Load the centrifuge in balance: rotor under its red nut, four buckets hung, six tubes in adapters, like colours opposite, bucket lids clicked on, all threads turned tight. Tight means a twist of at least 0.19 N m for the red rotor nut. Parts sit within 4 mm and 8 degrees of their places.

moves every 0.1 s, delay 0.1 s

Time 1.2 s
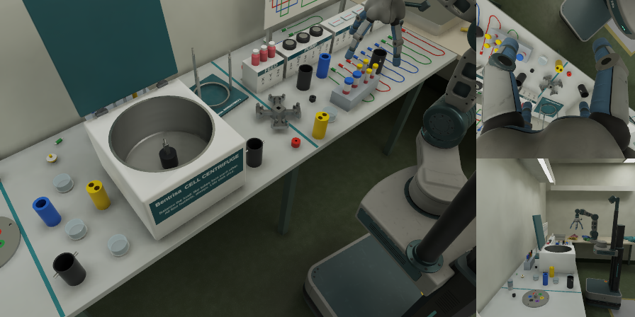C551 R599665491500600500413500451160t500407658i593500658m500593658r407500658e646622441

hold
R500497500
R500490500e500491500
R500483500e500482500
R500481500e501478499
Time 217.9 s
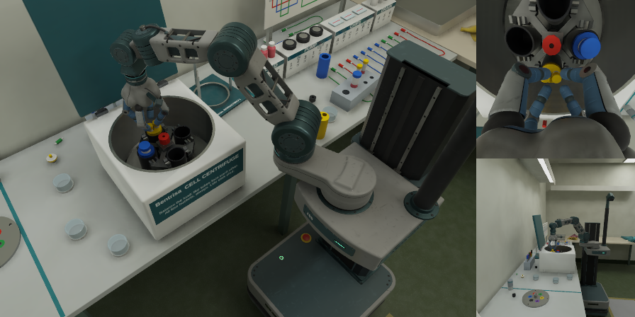C551 R428706456500600500400500504031t500475657i525500657m500525657r475500657e496629433

R513481502
R522488505m500502500
R529492506
R534494507
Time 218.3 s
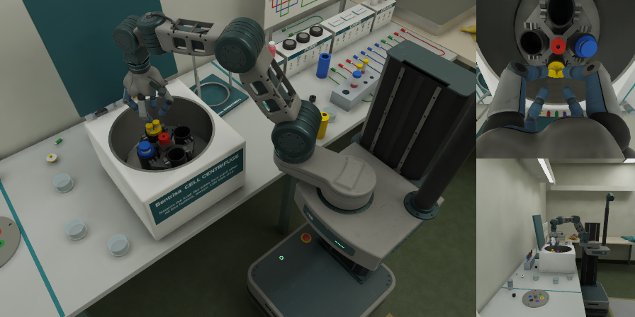C551 R434698457500600500400500504043t500469657i531500657m500531657r469500657e501625433

R534496507
R525502506
R515507503
R506507501
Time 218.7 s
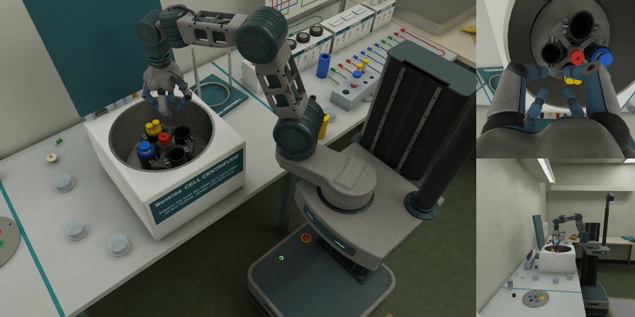C551 R447697460500600500400500504043t500469657i531500657m500531657r468500657e513619433

hold
hold
hold
hold
B496500500
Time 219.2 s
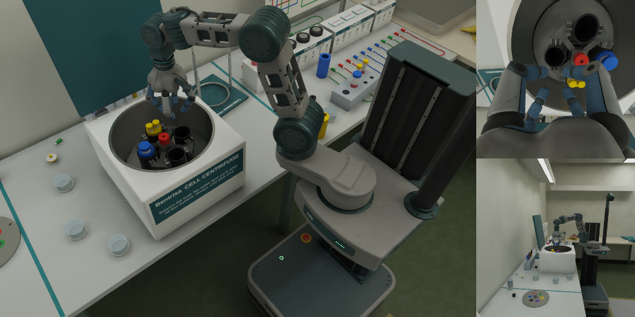C551 R448698461500600500400500504043t500469657i531500657m500531657r468500657e513619433

B490500500
B482500500
B475500500
B469500500
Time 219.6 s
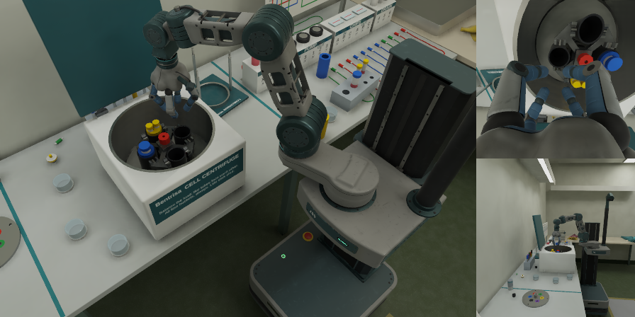C551 R451698463500600500400500504043t500469657i531500657m500531657r468500657e517619435

B462500499
B456500499
B451500500
B446500500
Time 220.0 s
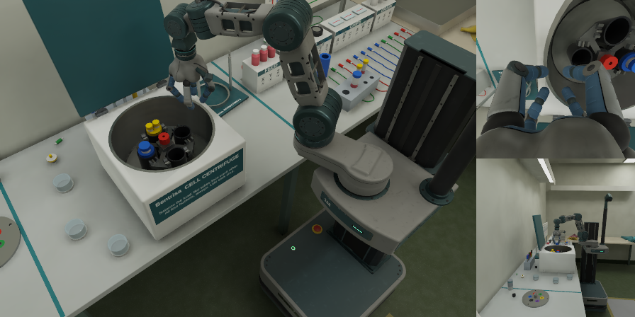C551 R464698473500600500400500504043t500469657i531500657m500531657r468500657e529619446

B441500500
B437500499
B434500499
B432500499
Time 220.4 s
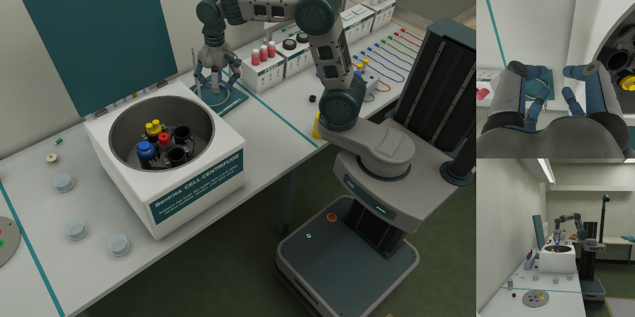C551 R484698490500600500400500504043t500469657i531500657m500531657r468500657e549619462

B430500500
B429500500
B429500500
B430500499
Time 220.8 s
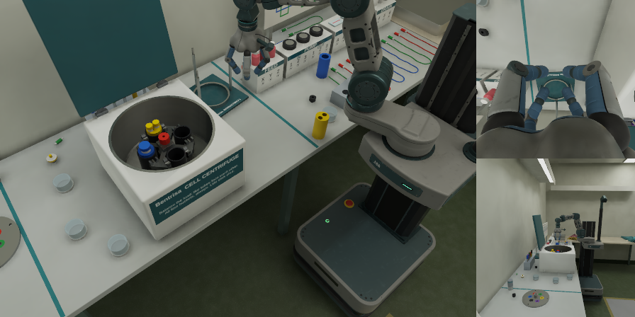C551 R509698509500600500400500505043t500469657i531500657m500531657r468500657e574619481

B432500499
B434500500
B437500500
B440500500
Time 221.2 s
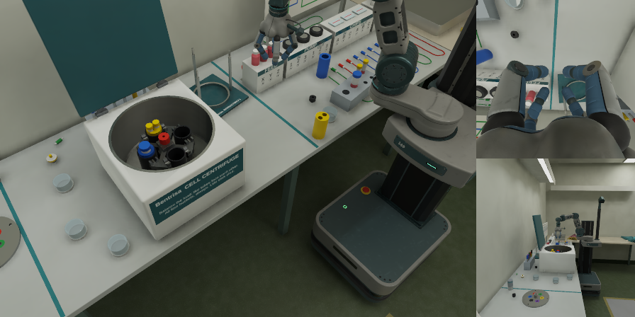C551 R533698528500600500400500505043t500469657i531500657m500531657r468500657e598619500

B444500499
B449500500
B455500500
B461500500
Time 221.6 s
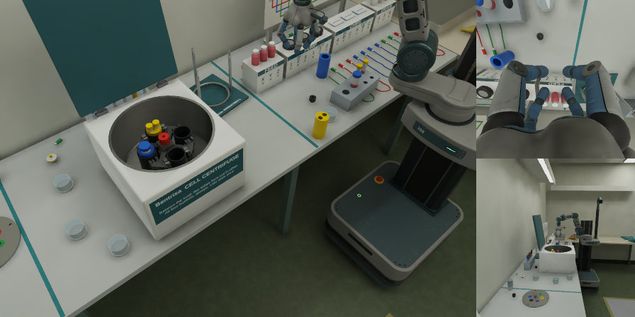C551 R552698544500600500400500505043t500469657i531500657m500531657r468500657e617619516

B467500499
B473500500
B480500500
B488500500
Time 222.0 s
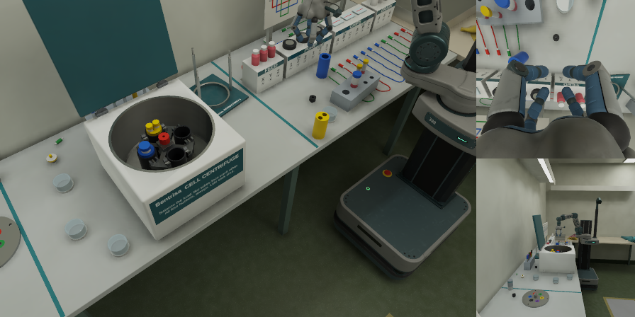C551 R564698554500600500400500505043t500469657i531500657m500531657r468500657e629619525

hold
hold
hold
hold
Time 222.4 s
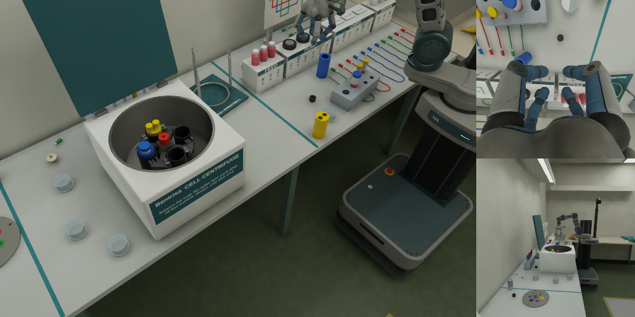C551 R566698556500600500400500505043t500469657i531500657m500531657r468500657e632619527

hold
hold
R502493500
R506487501
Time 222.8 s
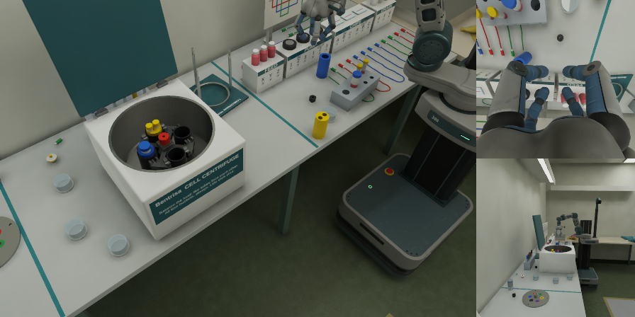C551 R567698555500600500400500505043t500469657i531500657m500531657r468500657e632619527

R516494503
R527507506
R536515508
R542519509
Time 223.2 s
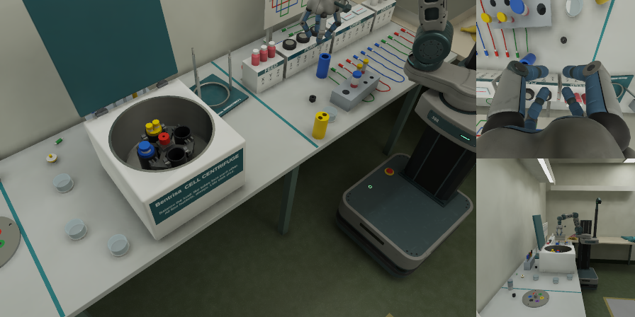C551 R573697557500600500400500505043t500469657i531500657m500531657r468500657e637617527

R545521509
R546521509
R546521509
R545521509
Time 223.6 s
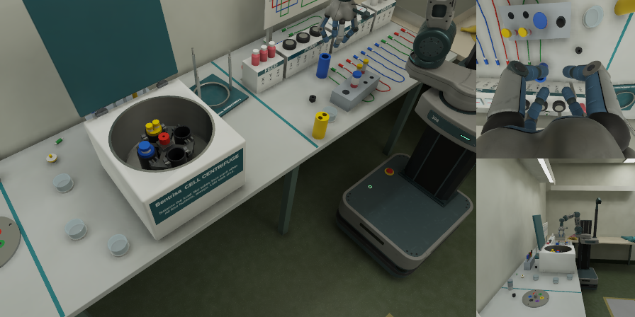C551 R591705561500600500400500505043t500469657i531500657m500531657r468500657e650614526

R545521509
R545521509
R545522509
R542521509
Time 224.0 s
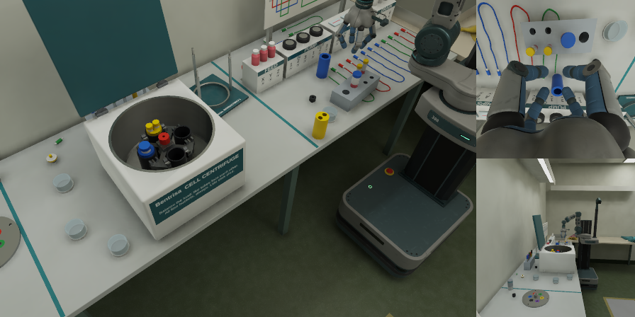C551 R613716565500600500400500505043t500469657i531500657m500531657r468500657e662613526

R534519507e514500507
R524518505
R513519503
R504518501
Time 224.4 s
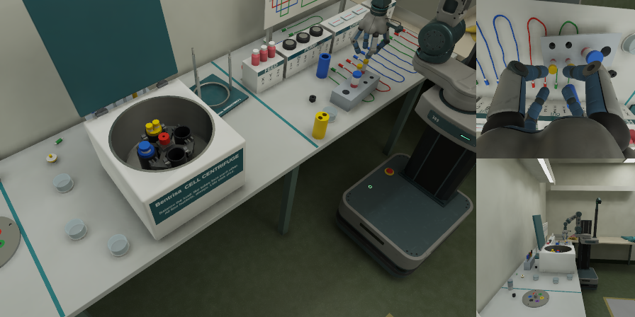C551 R625723568500600500400500505043t500469657i531500657m500531657r468500657e666613528

R500511500
hold
hold
hold
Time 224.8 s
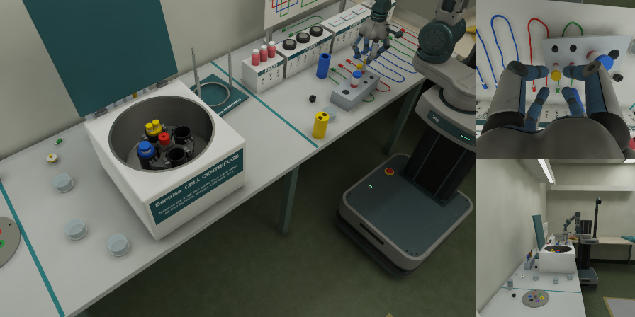C551 R626728568500600500400500505043t500469657i531500657m500531657r468500657e664613531

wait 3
R500501499t500505500i495500500m500495500r504500500
R501503498
R501505498t500505500i495500500m500495500
R500505499r504500500
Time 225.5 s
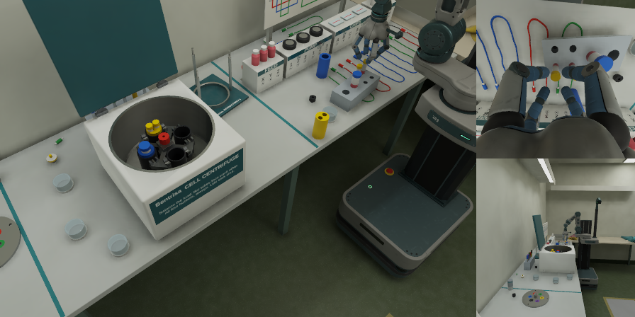C551 R627729568500600500400500505037t500472657i528500657m500528657r471500657e663613531

R500505500t500503499i495500498m500495498r504500499
R500506500t500501500i499500500m500499500r502500500
R500506500t500499500
R500505500t500499501i502500501r500500501
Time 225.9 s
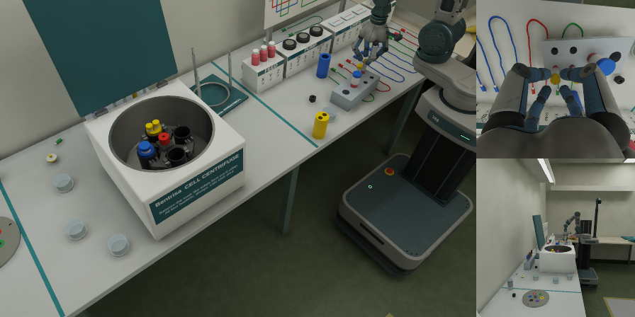C551 R627731568500600500400500505029t500476657i524500657m500524657r475500657e662613533

R500505500
R500505500
R500504500t500506500i495500500m500495500r505500500
Ri495500500
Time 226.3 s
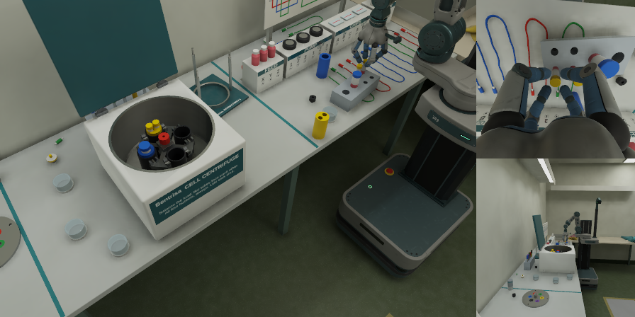C551 R627733568500600500400500505032t500475658i525500657m500525657r474500657e660614534

Rt500506500i495500500m500495500r505500500
Rt500505500i495500500m500495500r505500500
Ri495500500m500495500r505500500
Rt500504498i495500498m500495498r505500498
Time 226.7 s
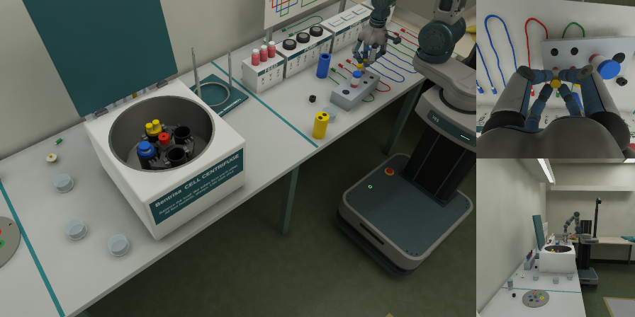C551 R627734568500600500400500505019t500482658i519500658m500520658r480500658e660614534

Rt500507495i490500494m500489494r510500494
Rt500509495i488500493m500487493r512500493
Rm500487493
R500493500t500509496i488500494m500486493r513500494
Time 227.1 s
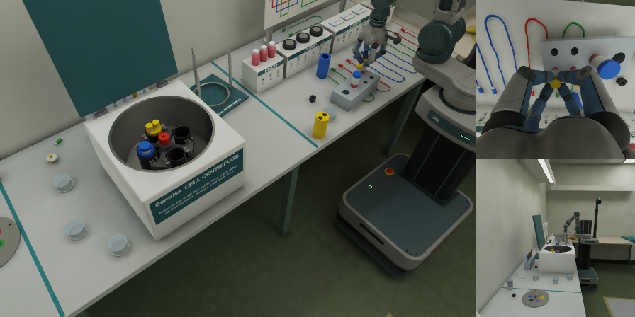C551 R627734568500600500400500505016t500483657i517500656m500518657r482500657e660614534

R500479500
R500464500
R500453500
R499447498
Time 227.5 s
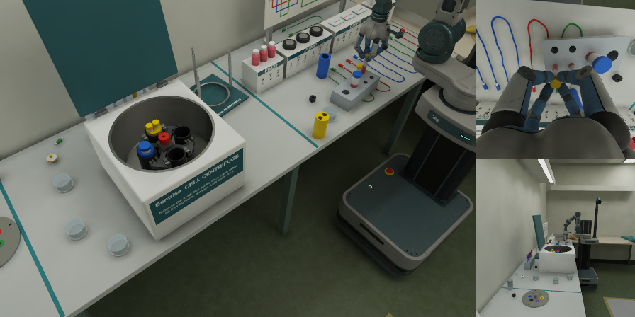C551 R627726568500600500400500505016t500483657i517500656m500518657r482500657e666613529

R496445495
R491448488
R485454480
R480459472
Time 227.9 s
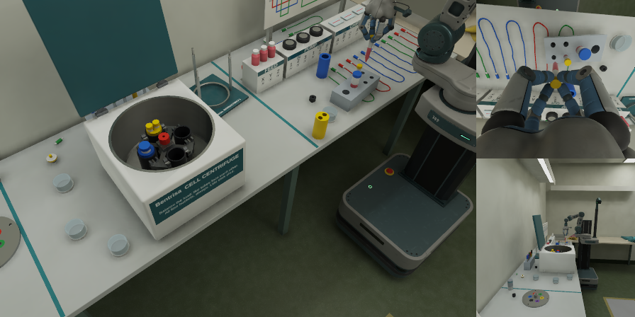C551 R625703565500600501400500505016t500483657i517500656m500518657r482500657e675614518

R476462467e502503491
R473466464
R472470461
R470475459
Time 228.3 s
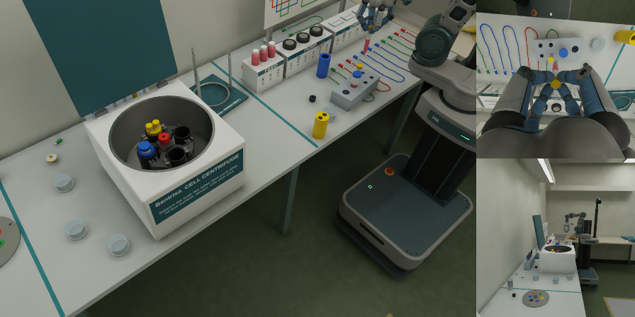C551 R616687552500600501400500505016t500483657i517500656m500518657r482500657e677616513

R469480457
R469488456
R468497456499499500500
R468507456
